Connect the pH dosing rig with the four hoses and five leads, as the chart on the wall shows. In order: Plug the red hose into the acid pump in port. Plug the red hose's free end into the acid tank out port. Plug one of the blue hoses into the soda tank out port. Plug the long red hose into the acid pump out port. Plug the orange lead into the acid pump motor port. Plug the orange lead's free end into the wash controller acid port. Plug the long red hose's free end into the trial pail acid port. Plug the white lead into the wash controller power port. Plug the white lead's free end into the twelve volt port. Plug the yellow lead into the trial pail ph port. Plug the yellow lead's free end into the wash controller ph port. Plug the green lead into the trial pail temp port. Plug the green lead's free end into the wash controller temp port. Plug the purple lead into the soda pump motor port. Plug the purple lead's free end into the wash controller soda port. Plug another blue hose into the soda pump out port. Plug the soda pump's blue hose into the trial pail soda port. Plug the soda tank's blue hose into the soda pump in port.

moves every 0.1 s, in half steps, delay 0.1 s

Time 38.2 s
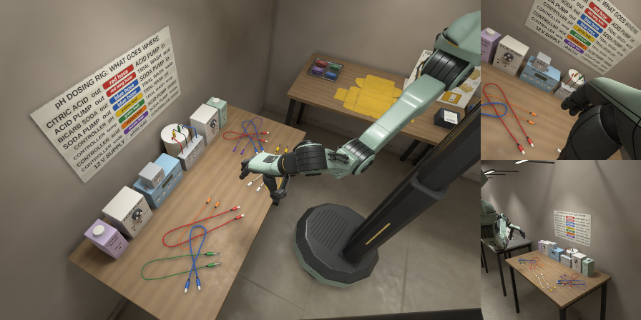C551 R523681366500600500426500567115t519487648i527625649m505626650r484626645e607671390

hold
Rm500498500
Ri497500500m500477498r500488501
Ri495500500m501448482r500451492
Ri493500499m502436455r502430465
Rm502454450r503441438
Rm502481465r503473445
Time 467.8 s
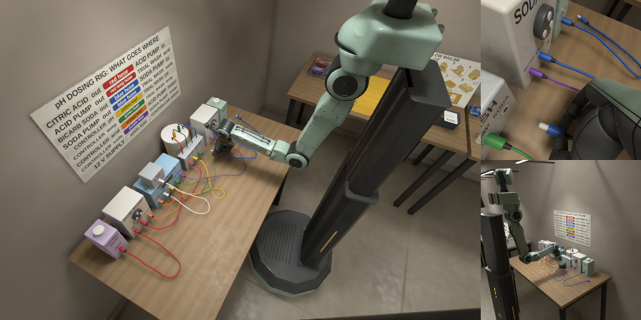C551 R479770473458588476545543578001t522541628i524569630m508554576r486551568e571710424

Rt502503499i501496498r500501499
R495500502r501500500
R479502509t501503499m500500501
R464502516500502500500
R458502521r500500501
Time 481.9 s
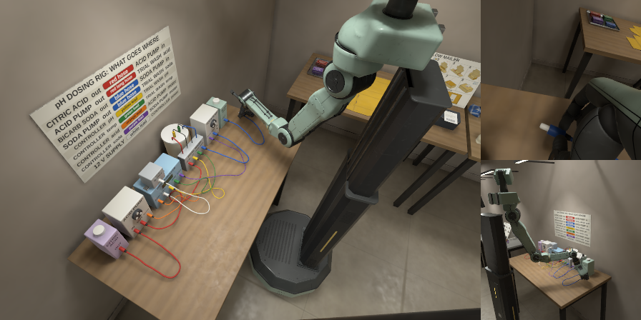C551 R516767548465594506566520572001t522541629i524569630m508554576r487552567e565704449

R505442429488484510500i501493496
R494444408486486510500t501508496i501492496
R474468398484486509500
R450504398483486506500t501509497
R433536411483486504500
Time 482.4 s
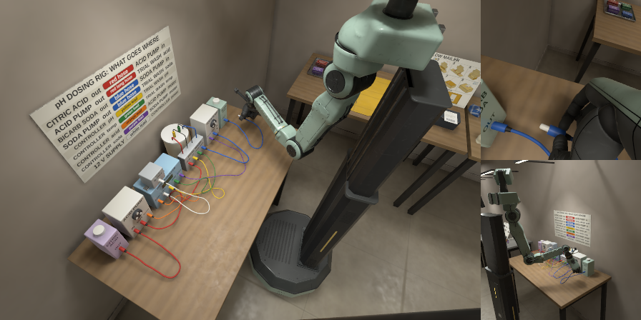C551 R514755524458590490554534577001t522541628i524568630m508554576r487552567e573709436

R427558428486488503500
R436562453490492503500
R453554476495496502500
R474534490
R492514499497500501500i502491495
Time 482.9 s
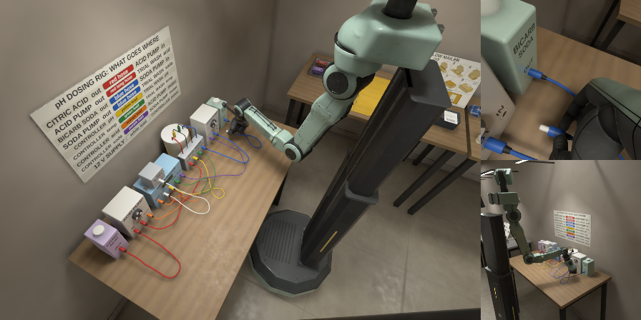C551 R498769510457588479547542578001t522542629i524569630m508554576r487552567e571709433

Rt502508497
R500500500t501505498i501494497
Rt501503499i500495498
R495500502r500500501
R481500510502502501500m500500501
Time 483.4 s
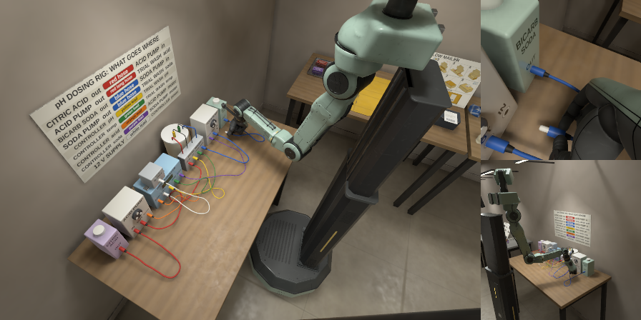C551 R497770510457588478547542577001t522541629i524568631m508554576r487552567e570709434

R466502517502504501500
R461502519499504502500
R463502520499504502500
R470500517502502501500t502504498
R479498511
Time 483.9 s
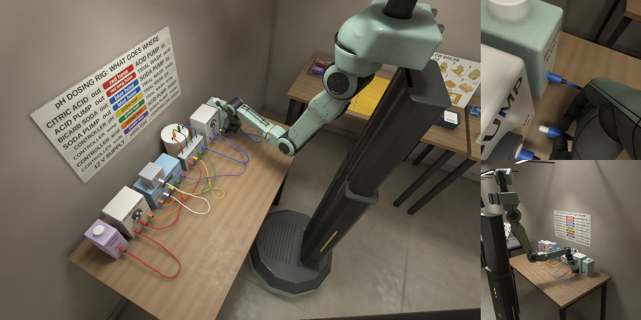C551 R488770514455587480549543576001t522541629i524568631m508554577r486552568e564706439

hold
hold
hold
hold
R497500503
R492500505
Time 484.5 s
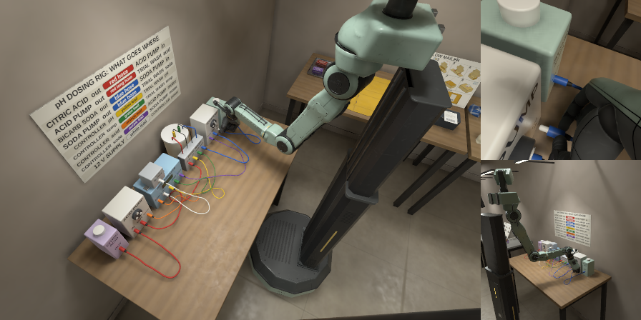C551 R486770515455587480549542577002t522540629i524568631m508554577r486552568e562706441

R487500506
R486500508
R492500505
hold
Rt501505499i501495497
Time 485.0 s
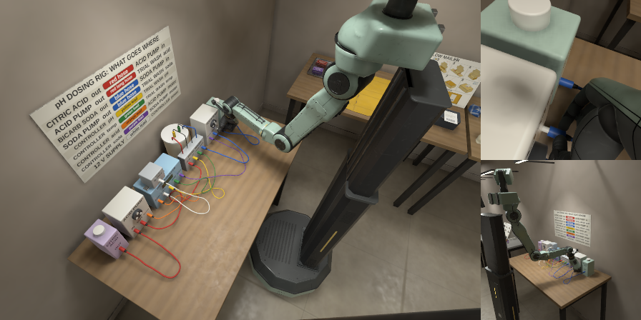C551 R484770517455587480549542577001t522541629i524568631m508554577r486552568e560704443

Rt501506498i501494496
Rt501508497i502492495
Rt502514493i503486491m500499501r500500501
R497500501t503521489i504480487
R492500504i504480486m500500499
R487498506499502502500t503522489i504479486r500500499
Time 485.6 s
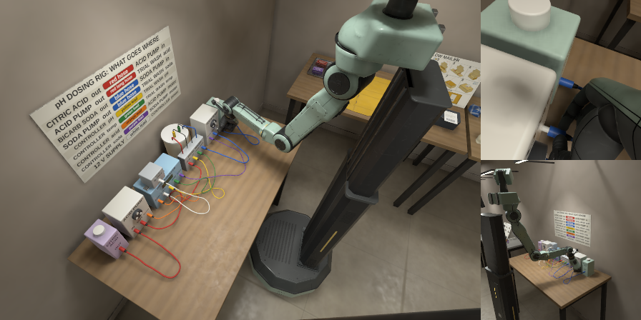C551 R483770517455587480548542577000t522542629i525568631m508553577r486552569e559704443

R484496509501502503500i504479486
R481496510
R481496510
R479494511501502503500
R476494512
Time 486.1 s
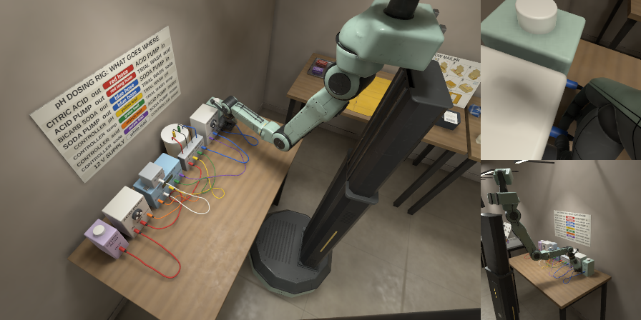C551 R481770518454587481549542576000t520543628i524569631m508554576r486552568e558704444

R472494513
R469492514
R469492514
hold
R475492510
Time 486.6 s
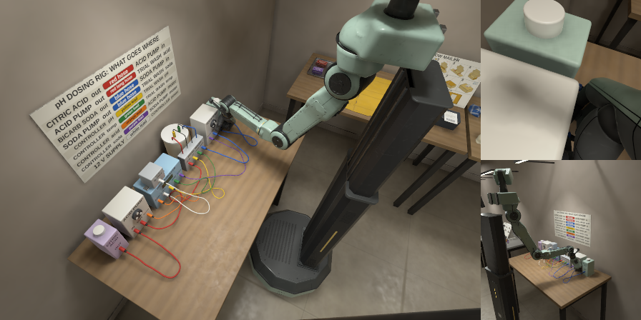C551 R479770519454587481550543576000t517543628i524569632m508554576r486552568e556703445

hold
hold
R492498504t504510495i502488494
R506502500t501500500i500499500
R507502498t500499500i500501500
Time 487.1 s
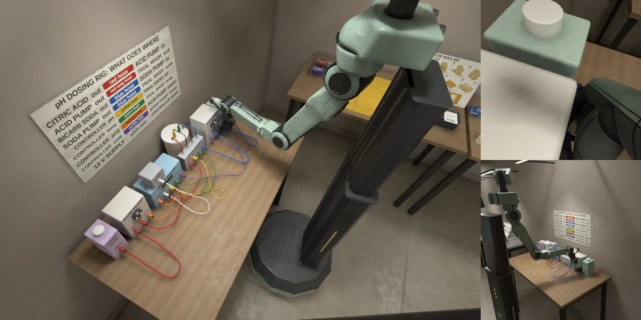C551 R480770519453586482549543576000t517543628i524569632m508554576r486552568e557703445

hold
Rt499500500i500501500
Rt500499500i500501500
Rt500495500i499505500m500500501r500500501
Rt503491500i499510498m500499506r500498505
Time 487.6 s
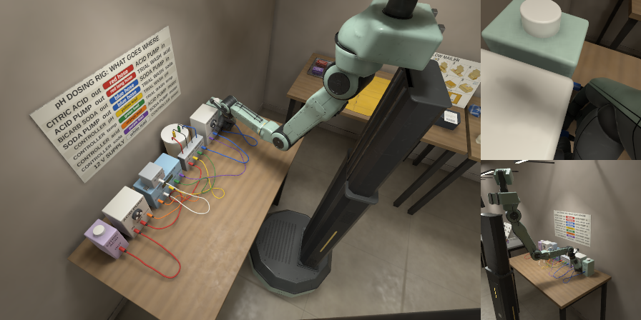C551 R480770519453587482549543576003t517541628i524571632m508554576r486552568e557703444

Rt504490501i499508499m500498509r500499506
Rt504496500i500503499m500498509r500499506
Rt502501500i500499500m500500507r500499506
R502498501t501503500r500499505
Rm500501503r500499504
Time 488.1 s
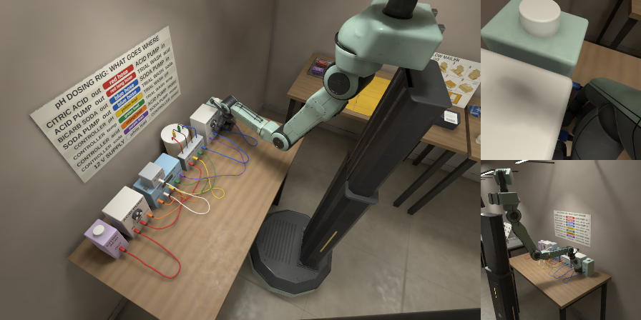C551 R480770519453587482549543576013t521533628i523579631m508552587r487549576e558703444

hold
hold
R510490502
R521476501
R536468496
R546464491
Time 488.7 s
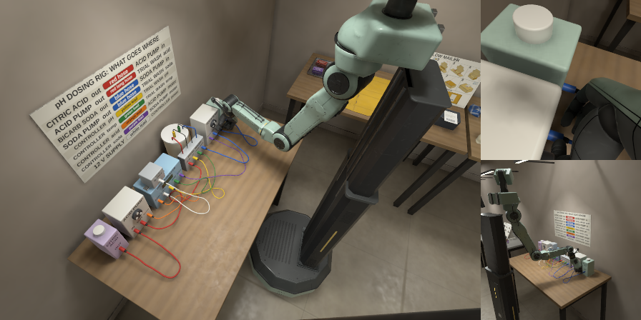C551 R483767519453587482549542576012t522534629i523578631m508553589r487549579e559704443

R548464492
R545466489501498498500
R544466480505496491500
R547460473509494486500
R558448460516492480500
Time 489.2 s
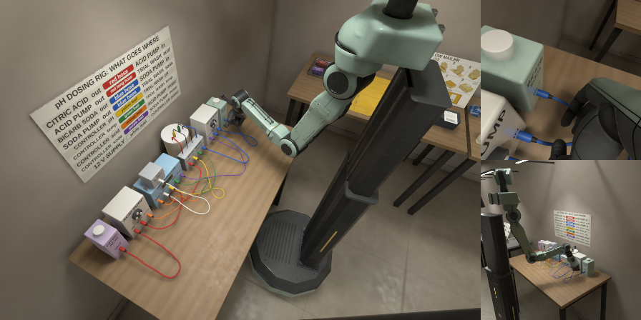C551 R496757516456588483549540578012t522534629i523578631m508553589r487549579e568708437

R568440450520492475500
R568438449518494475500
R562442455515494476500
R547456466513494481500
R532472476509496486500
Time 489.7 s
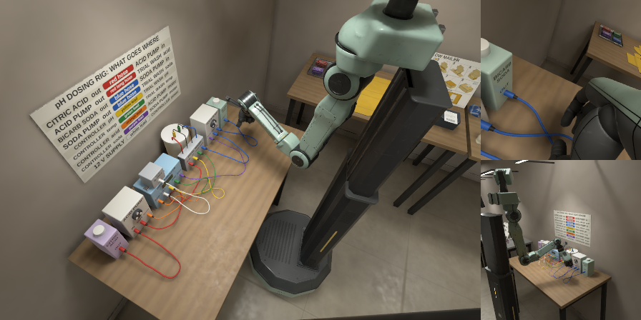C551 R514742504475597497550516585012t522534629i523578631m508553590r487549579e578710425

R516486487
hold
hold
hold
R500500500501500498500
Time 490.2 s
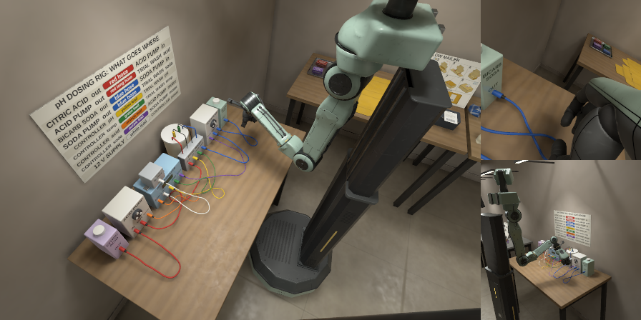C551 R519738501481598500549509587012t522534629i523578631m508553590r487549579e580711422

hold
hold
hold
hold
hold
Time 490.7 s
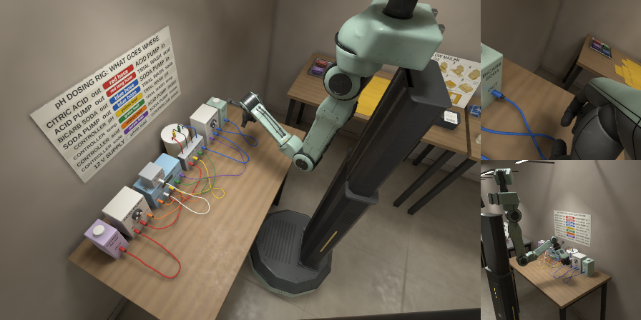C551 R519738501482598501549508587012t522534629i523578631m508553590r487549579e580711422

hold
hold
hold
hold
hold
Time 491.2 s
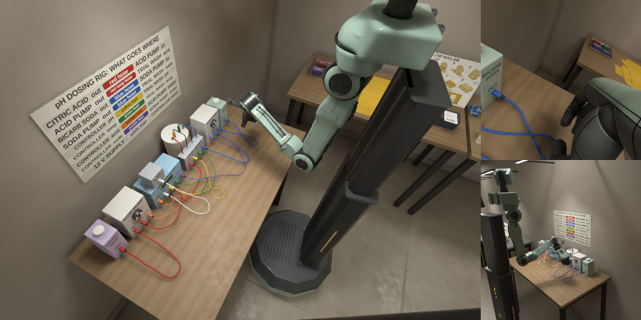C551 R519738501482598501549508587012t522534629i523578631m508553590r487549579e580711422

done
